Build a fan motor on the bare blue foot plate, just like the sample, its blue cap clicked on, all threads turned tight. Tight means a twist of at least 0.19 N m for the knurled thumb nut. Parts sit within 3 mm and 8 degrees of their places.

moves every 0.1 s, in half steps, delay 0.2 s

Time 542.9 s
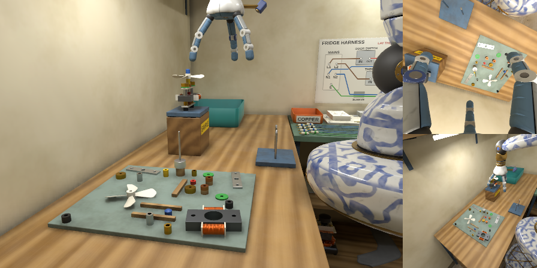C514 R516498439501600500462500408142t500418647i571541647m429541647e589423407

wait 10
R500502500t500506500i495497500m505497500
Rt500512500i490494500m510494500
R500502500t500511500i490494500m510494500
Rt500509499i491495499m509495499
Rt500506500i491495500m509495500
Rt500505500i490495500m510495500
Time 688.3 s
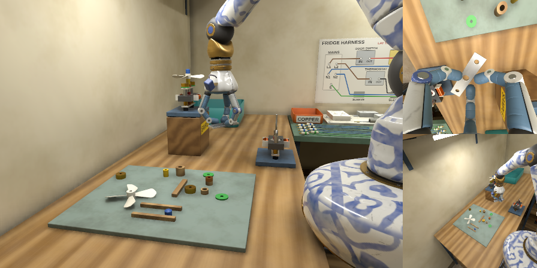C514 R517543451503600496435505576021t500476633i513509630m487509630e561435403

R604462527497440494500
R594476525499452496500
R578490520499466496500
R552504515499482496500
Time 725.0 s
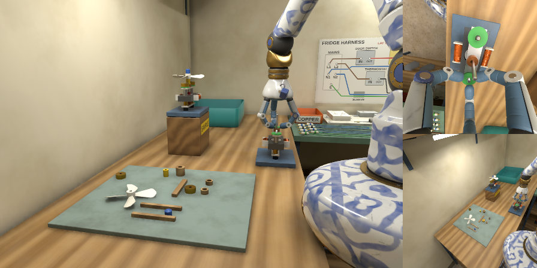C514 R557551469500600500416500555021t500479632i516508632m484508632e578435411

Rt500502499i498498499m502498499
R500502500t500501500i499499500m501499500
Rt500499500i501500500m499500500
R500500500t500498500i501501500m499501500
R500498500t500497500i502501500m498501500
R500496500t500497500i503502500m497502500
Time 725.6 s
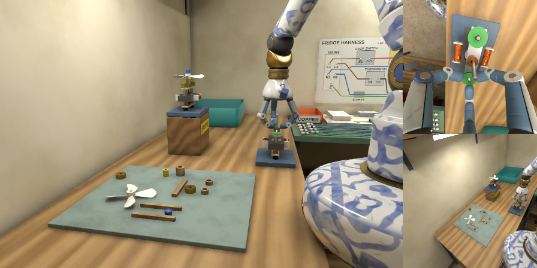C514 R557551469500600500416500555022t500479632i516508632m484508632e578435411

R500496500i505503500m495503500
R500494500i504503500
R500484500
R496470498m499501500
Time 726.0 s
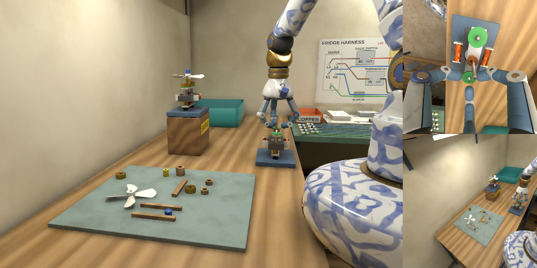C514 R557551469500600500416500555030t500476632i520510632m480510632e578435410

R485442492500502500500
R467424485500504500500m500501500
R432444470500512500500
R400480459499522501500
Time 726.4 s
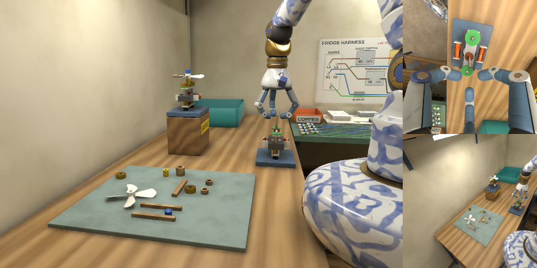C514 R555541468500600501417499556033t500475632i521512632m479512632e579433406

R387508454497526500500
R387522452499528499500
R384528452500528500500
R383528450500526503500
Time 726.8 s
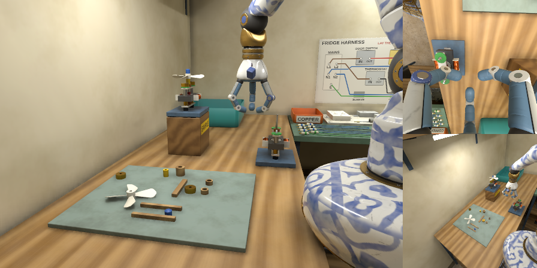C514 R533538459500600500427500569033t500475632i521512632m479512632e572431401

R384528452500526503500
R386528453501528501500
R386530453501528501500
R384528452500526503500
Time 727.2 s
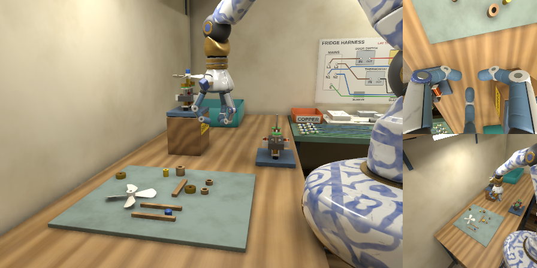C514 R508544449501600500443500582033t500475632i521512632m479512632e559435402

R384528452500526503500
R386528453500528503500
R386528453500528503500
R387528452501526501500
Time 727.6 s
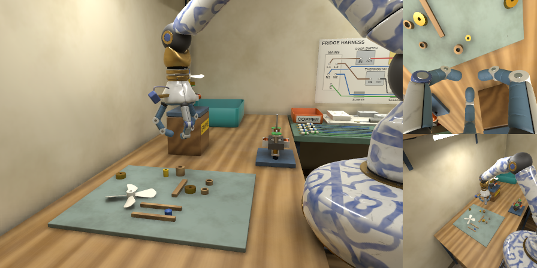C514 R483551438501600500461500592033t500475632i521512632m479512632e543444401

R394532456501524501500
R405536459500522503500
R429540470500514503500
R451542482
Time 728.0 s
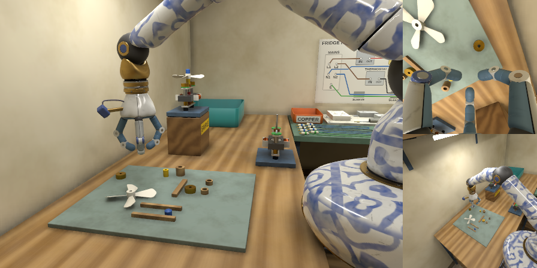C514 R459557428501600500480500598033t500475632i522512632m479512632e526457397

R473536492
R489524497
R496510498
hold
